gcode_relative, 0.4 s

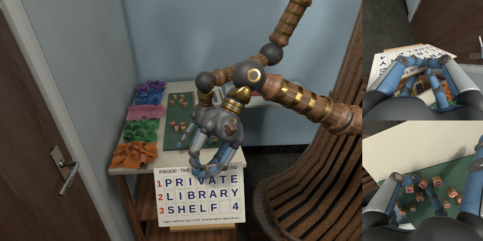R 558 -5 823, 1 0 -100, 52 -85 0, 28, tips 0 -24 179, 146 0 158, 0 24 179, -146 0 158. L 587 403 1028, 48 43 -76, 58 49 65, 4, tips 0 12 175, 11 0 175, 0 -12 176, -11 -1 176. Base. Camera 575 835 1484, 9 -83 -55, -100 -6 -8

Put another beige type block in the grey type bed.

T1 G91 G1 X0.2 Y-0.9 Z0.2 A0.0 B0.0 C0.0 S20.9
T1 M100 (thumb) 0.0 4.3 -1.1
T1 M100 (middle) 0.0 -3.9 0.0
T2 G91 G1 X0.0 Y0.0 Z0.0 A0.0 B0.0 C0.0 S0.0
